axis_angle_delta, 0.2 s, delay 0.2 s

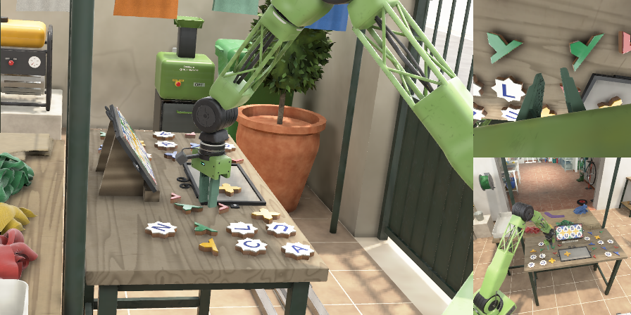R 840 16 38, 0 -1 -100, 92 -40 0, 30. Base. Camera -64 1502 699, 47 -83 -29, -85 -51 9

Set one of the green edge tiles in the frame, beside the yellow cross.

position: -3.5 8.1 -0.5; rotation: 0.01 -0.02 1.00 11.8
base: 0.0 0.0 0.0
